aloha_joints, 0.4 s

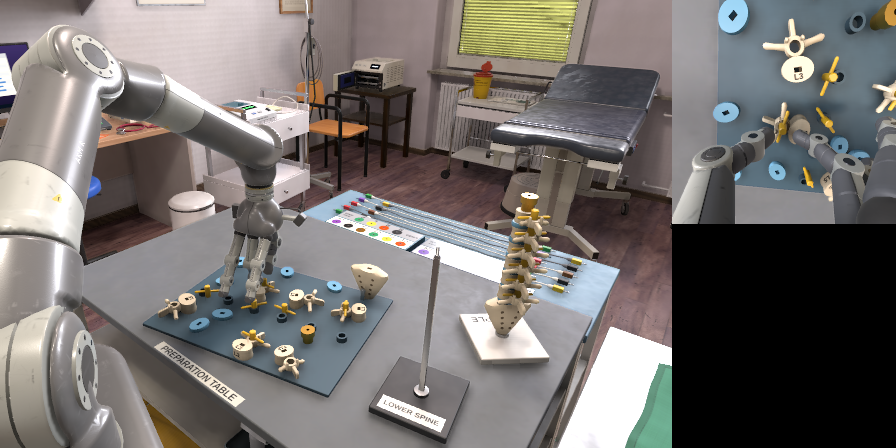R joints -71 55 -42 83 19 71 143, 508 433 846, -4 -3 -100, -80 -60 5, 23, tips 0 -25 175, 30 118 162, 0 22 178, -30 117 164. Torso joints 719. Base. Camera 111 -409 1405, 52 74 -43, 82 -57 1
[-1.234, 0.953, -0.738, 1.452, 0.340, 1.242, 2.496, 0.15, 0.000, -0.025, 0.175, 0.030, 0.118, 0.162, 0.000, 0.022, 0.178, -0.030, 0.117, 0.164, 0.719, 0.000, 0.000, 0.000]

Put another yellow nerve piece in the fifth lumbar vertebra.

[-1.299, 0.885, -0.731, 1.494, 0.288, 1.250, 2.449, 0.16, 0.000, -0.025, 0.175, 0.030, 0.124, 0.158, 0.000, 0.023, 0.178, -0.030, 0.124, 0.157, 0.719, 0.000, 0.000, 0.000]
